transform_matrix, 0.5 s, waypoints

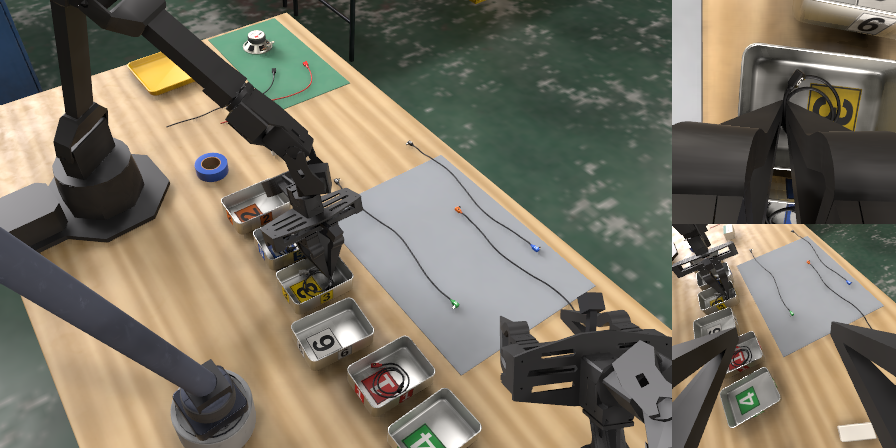R 281 -219 1069, 36 73 -58, 87 -48 -7, 66. L 250 94 869, -3 -34 -94, -100 7 1, 2. Camera -91 -359 1594, 42 53 -74, 78 -62 0
right matrix: 0.333 0.873 0.355 0.281 0.486 -0.482 0.729 -0.219 0.808 -0.070 -0.585 1.069; gripper: 0.066
left matrix: -0.062 -0.998 -0.034 0.250 -0.940 0.069 -0.335 0.094 0.337 0.011 -0.942 0.869; gripper: 0.002

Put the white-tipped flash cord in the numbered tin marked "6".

right matrix: 0.331 0.874 0.355 0.281 0.487 -0.480 0.730 -0.219 0.808 -0.069 -0.584 1.069
left matrix: -0.054 -0.998 -0.041 0.242 -0.842 0.068 -0.535 0.086 0.537 0.006 -0.844 0.937; gripper: 0.000
